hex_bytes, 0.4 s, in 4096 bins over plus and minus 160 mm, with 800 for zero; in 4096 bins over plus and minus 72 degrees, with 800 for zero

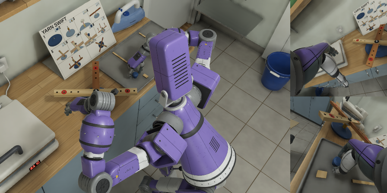R 57 1430 1236, 0 100 0, -82 0 -57, 28, tips 15 17 124, 15 77 125, 6 44 74, -10 40 66. L -156 1129 740, 0 100 0, 87 0 -50, 96, tips 15 12 123, 21 -106 124, 4 -106 125, -13 -107 122. Base. Camera 1465, 6 80 60, 100 -8 0

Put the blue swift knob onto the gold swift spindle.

800800800800800800CC68008538008007B2800800800800800800800800800800800800800000800800800800800800800800800800800800800800800
